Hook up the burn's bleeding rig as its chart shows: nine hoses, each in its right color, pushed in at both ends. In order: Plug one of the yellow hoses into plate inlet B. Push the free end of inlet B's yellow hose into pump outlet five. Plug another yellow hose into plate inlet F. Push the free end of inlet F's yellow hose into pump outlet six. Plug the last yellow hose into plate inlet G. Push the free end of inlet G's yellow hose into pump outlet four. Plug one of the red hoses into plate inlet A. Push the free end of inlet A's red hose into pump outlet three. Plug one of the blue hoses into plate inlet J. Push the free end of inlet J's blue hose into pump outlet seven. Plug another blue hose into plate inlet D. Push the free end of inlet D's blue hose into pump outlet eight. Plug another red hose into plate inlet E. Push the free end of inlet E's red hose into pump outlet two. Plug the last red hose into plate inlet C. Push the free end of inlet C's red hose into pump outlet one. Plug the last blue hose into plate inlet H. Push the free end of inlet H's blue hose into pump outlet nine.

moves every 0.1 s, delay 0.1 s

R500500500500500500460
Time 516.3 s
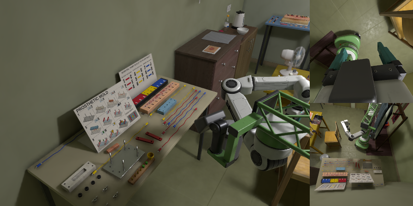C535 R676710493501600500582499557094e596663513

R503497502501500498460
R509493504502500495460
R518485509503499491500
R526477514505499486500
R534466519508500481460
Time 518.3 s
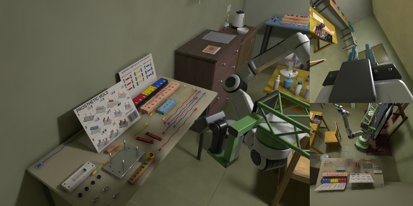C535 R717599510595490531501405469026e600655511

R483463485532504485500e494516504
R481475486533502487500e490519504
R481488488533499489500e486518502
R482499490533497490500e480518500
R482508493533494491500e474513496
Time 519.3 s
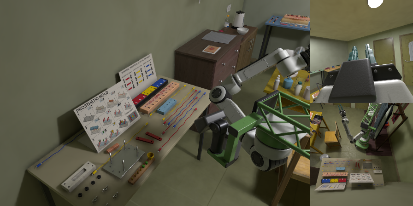C535 R700592501580441497492494400026e585672511

R486505501525479489500
R484500503523478488500
R482495504521477488500
R479490505519476487500
R475487506517475486500
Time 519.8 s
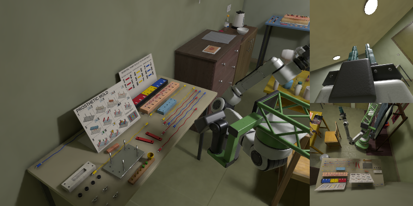C535 R690594502566425497539538416026e591692514

R471484507515473485500
R467482507514472484500
R464481507512472484500
R460480508510472484500
R456480508508472483500
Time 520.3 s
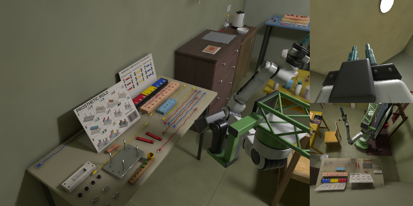C535 R673584506542409503584537460026e603707515

R452481508507471483500
R449482507505471482500
R445484506503471482500
R444486505501471482500
R440489505500471481500
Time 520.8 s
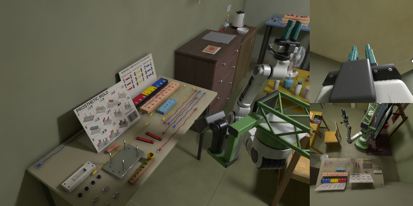C535 R645575510507401508598509515026e615713514

R439492504499472481500
R437495503497472480500e532498498
R435498502495472480500e533495498
R435503501493473480500e529492498
R434506499492474479500
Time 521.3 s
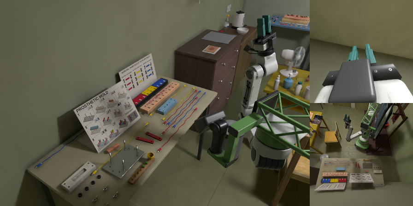C535 R615572513472404508578482560026e629713513

R434511498490474479500
R433515497489475478500
R434520497488476478500
R438523496486477478500
R440528495485479477500
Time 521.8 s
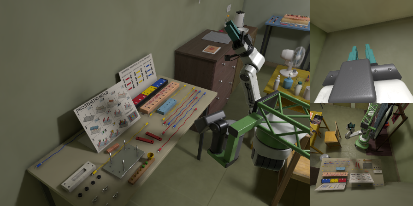C535 R575581512432427501526477594026e641707512

R442531495485481477500
R444536495483482477500e512475499
R446540494481482476500
R451544495480484475500
R455546495480486475500
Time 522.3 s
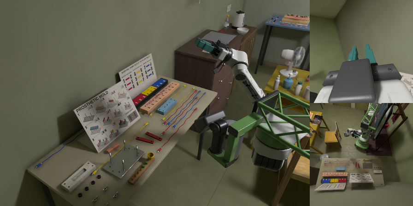C535 R547599510410456492489504599026e648696512

R460547495480488476500e494487503
R464550496480490476500e493489503
R469553497479491475500
R473555498477493474500e495489502
R478556498477495474500e498488501
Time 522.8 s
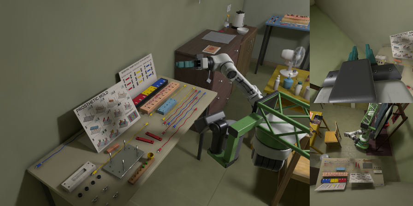C535 R524629508402498479481554582026e643690514

R483556499477496474500e496491502
R487556501477498475500e495494502
R492555501477500475500e497494501
R498554502477501475500e499493501
R502555503477502475500
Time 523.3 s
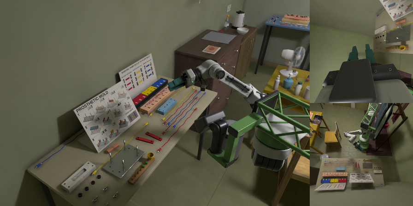C535 R517657508410529469509584553026e641686514

R506555505477504474500
R509554505477506473500
R509538504484505480500e502493499
R505517502493502491500e501493500
hold
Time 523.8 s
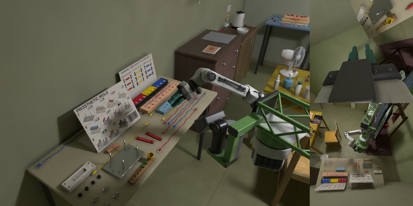C535 R521685510426552457551585514026e642685514

hold
R501503500499501499500
R507519502491504490500
R514537505483508481500
R520544508480510477500e506497498
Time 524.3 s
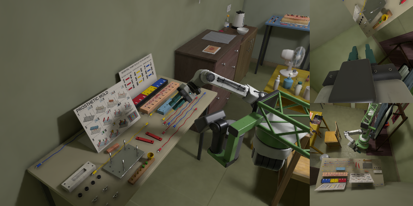C535 R523691511430555455561579503026e642684514

R524542508479511476500e508493497
R528540509479512476500
R530538509480513476500
R532535510481514477500
R533532510482515478500
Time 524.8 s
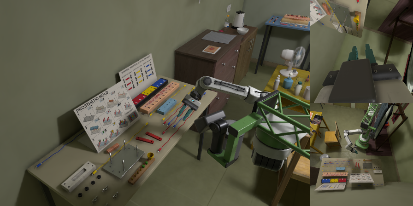C535 R537713515445564445584539462026e646683513

R530526509484513481500e510495496
R525520507487511485500
R518513505491508489500
R512508504495505493500
R505503501498502496500
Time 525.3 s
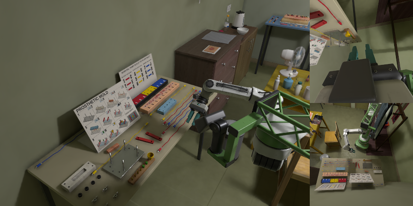C535 R550725519452564440579503439026e652682511

R502501500
R500500500500500500500
hold
hold
B502498500
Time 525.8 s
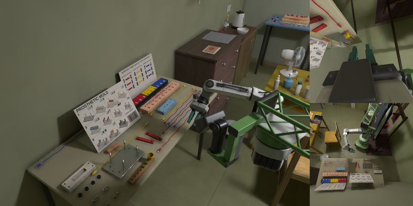C535 R551725520453564440579500438026e652682511

R500499499 B505496501
B509493502
B513490502
B516487502
B520484503
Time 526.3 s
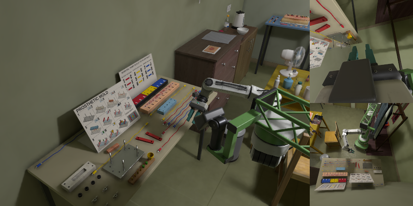C535 R551725525453564440579500439026e652681515

B523481503
B526479504
B528477504
B531475504
B534473505
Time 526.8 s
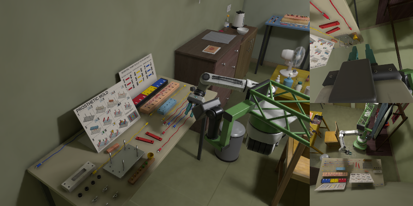C535 R550725542454564439580500440026e651681532

B536471506
B537470506
B538469505
B539468505
B540467506
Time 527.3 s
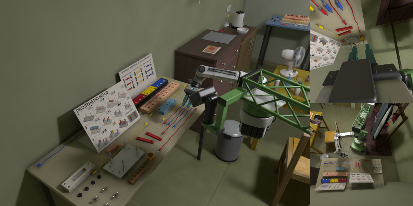C535 R548725566455564438581500442026e649681558

B540467506
B540468506
B540468506
B539469506
B538469505
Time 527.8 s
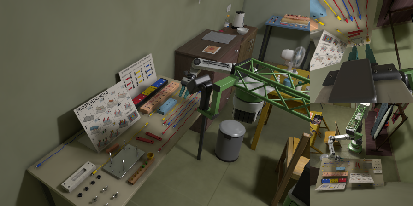C535 R545725590456564437582500443026e646681587

B536470505
B534472505
B532474505
B530476505
B528478504
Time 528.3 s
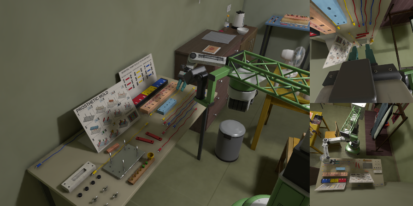C535 R542725615458564436584500445026e643681612

B525480503
B521483503
B518485503
B515488502
B511491502
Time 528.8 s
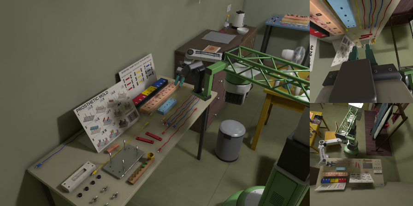C535 R540725629459564436584500446026e641681629

B507494501
B504497500
hold
hold
hold
hold
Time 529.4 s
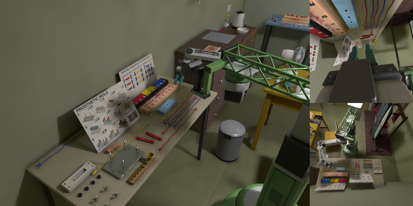C535 R539725632459564435584500446026e641682633

R497504495500499500500
R494509490501497500500
R489517483501494499500
R484524476502493499500
R478532467502491499500
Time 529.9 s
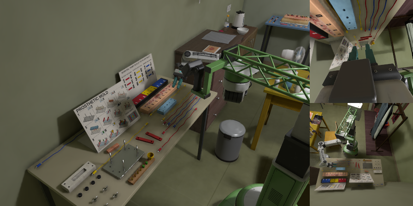C535 R536731627463565434588500452026e638683634

R475538461503489498500e469513507
R473541458503489498500e465512506
R474540459504490499500e464512504
R477534465504492499500
R482527472503494499500
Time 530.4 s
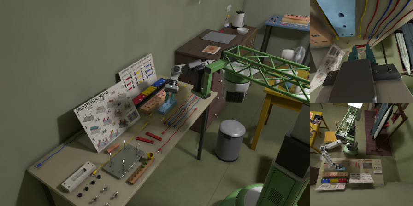C535 R522752606478570432595500469026e620691637

R488519481502496500500
R492512488501498500500
R496506494
hold
R500499500
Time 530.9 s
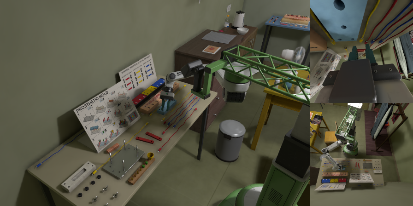C535 R517759598482572432597500475026e611695637

hold
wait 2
R499503496
R498507490500501500500
R498512483500502500500
R497516480501502500500
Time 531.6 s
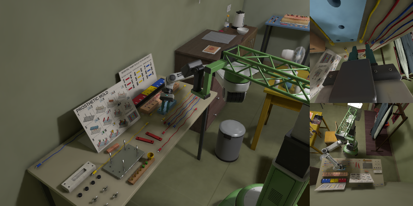C535 R516761595481572433596500473026e610696637

R497517483
R497516488500501500500
R498512494e497504499
R499507497
R500503499
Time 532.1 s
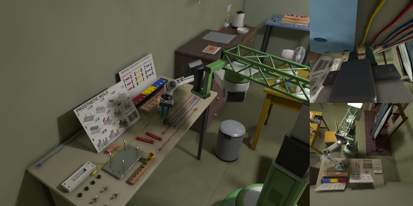C535 R515769588480572434596500471026e608700636

hold
hold
R500500500500500500474
hold
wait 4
R500500500
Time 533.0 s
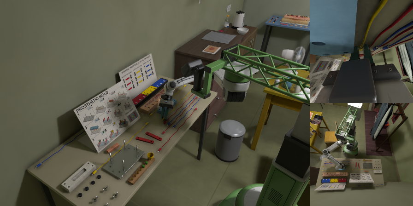C535 R515770588480572433596500472014e608700636

hold
hold
hold
R500496501501500500500
R499492502502498500500
R498488504505495501500
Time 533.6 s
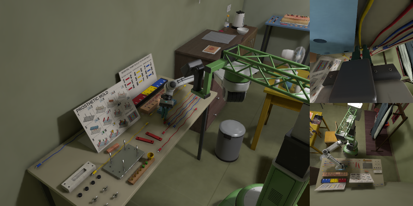C535 R515769589480573434596500472011e608699636

R496485507508492501500
R493481511512488502500
R491478515516484502500
R490478518520480502500
R489479519522478503500e471463494
